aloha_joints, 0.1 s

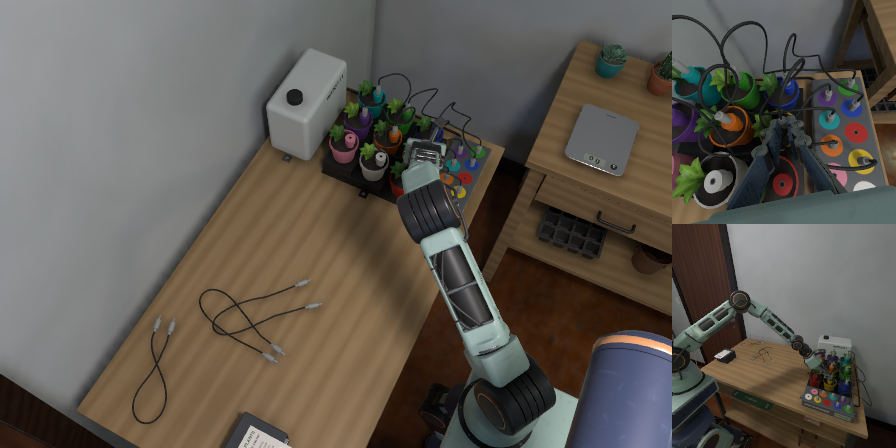R joints 30 56 -31 88 35 6 0, 427 -605 126, 17 -63 -76, -97 -26 0, 12. Torso joints 400. Base. Camera 179 416 1511, 22 -44 -87, -89 -46 0
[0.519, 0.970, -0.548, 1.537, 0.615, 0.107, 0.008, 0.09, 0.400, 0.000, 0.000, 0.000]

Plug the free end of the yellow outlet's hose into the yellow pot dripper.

[0.539, 1.020, -0.529, 1.498, 0.618, 0.152, 0.013, 0.00, 0.399, 0.000, 0.000, 0.000]
